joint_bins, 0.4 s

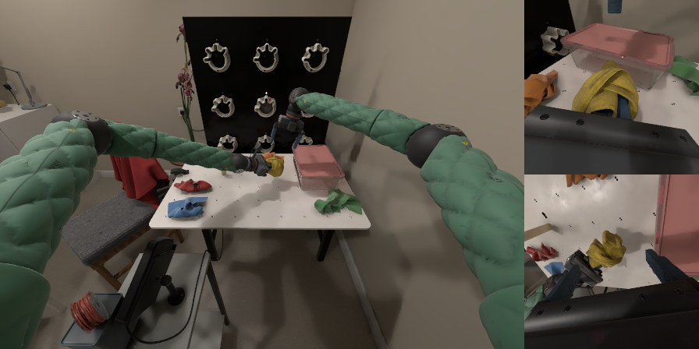R joints 90 23 -88 63 -76 87 34, 977 -71 212, -12 26 -96, 8 -96 -27, 110. L joints 95 28 -124 87 -113 -13 15, 938 -39 105, 43 -84 -34, -90 -39 -19, 5. Torso joints 643. Base. Head 2 36. Camera 155 3 636, 80 3 -60, 4 -100 0

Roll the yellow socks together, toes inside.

116 122 135 111 133 126 75 255 132 121 115 123 132 126 152 15 128 128 128 128 128 128
